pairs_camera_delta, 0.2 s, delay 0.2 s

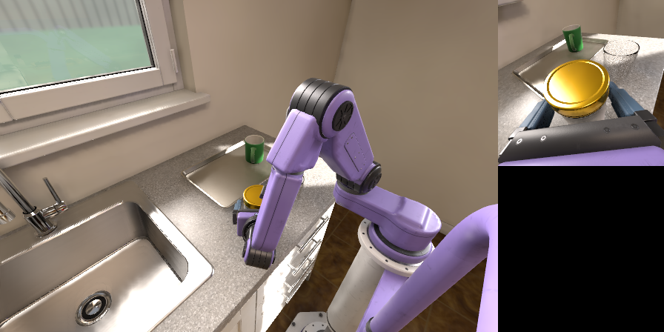R 24 113 607, 3 -21 98, 100 2 -3, 94. Camera 1441, 0 -80 -60

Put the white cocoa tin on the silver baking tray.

position x=+0 y=+0 z=+0 grip=-24
